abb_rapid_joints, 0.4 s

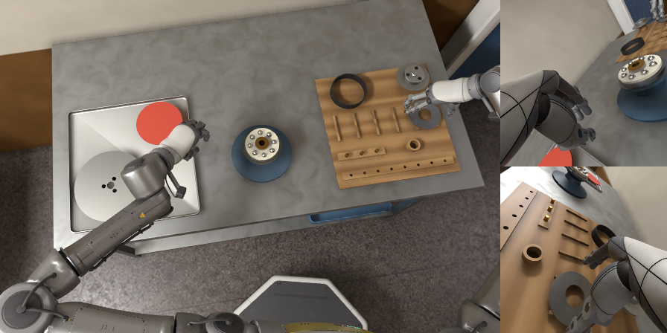R joints 72 55 -53 67 114 -80 -58, 737 -294 52, 1 1 -100, 12 99 1, 104, tips 9 -10 133, 25 111 135, 7 112 136, -11 44 71. L joints 37 105 -47 133 55 -20 46, 571 359 114, 30 -16 -94, -84 43 -34, 22, tips 15 -32 134, 25 -70 136, 6 -69 136, -11 -70 131. Torso joints 545. Base. Camera 198 177 1138, 29 4 -95, 7 -100 -2
T_ROB_R: MoveAbsJ [71.9,55.4,-52.8,67.5,114.0,-79.7,-58.2], vmax, fine, tool0;
T_ROB_R: g_MoveTo 103.7;
T_ROB_R: Set_thumb [8.8,-10.1,132.9];
T_ROB_R: Set_index [25.1,110.6,135.5];
T_ROB_R: Set_middle [6.5,112.4,135.6];
T_ROB_R: Set_ring [-10.6,43.8,71.1];
T_ROB_L: MoveAbsJ [36.9,104.9,-47.4,132.5,54.9,-19.5,45.6], vmax, fine, tool0;
T_ROB_L: g_MoveTo 21.7;
T_ROB_L: Set_thumb [15.4,-31.6,134.3];
T_ROB_L: Set_index [24.7,-69.6,135.6];
T_ROB_L: Set_middle [6.4,-69.3,135.6];
T_ROB_L: Set_ring [-11.2,-70.4,131.3];
Set_torso [544.6];
Set_base [0.0,0.0,0.0];

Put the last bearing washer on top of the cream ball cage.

T_ROB_R: MoveAbsJ [70.7,54.9,-52.8,67.1,113.4,-78.8,-59.0], vmax, fine, tool0;
T_ROB_R: Set_thumb [9.0,-9.8,132.7];
T_ROB_R: Set_index [25.3,112.6,135.4];
T_ROB_R: Set_middle [6.6,111.8,135.3];
T_ROB_R: Set_ring [-10.5,43.8,71.2];
T_ROB_L: Set_thumb [15.0,-31.4,134.3];
T_ROB_L: Set_index [24.8,-69.0,135.7];
T_ROB_L: Set_middle [6.4,-69.5,135.7];
T_ROB_L: Set_ring [-11.3,-70.5,131.3];
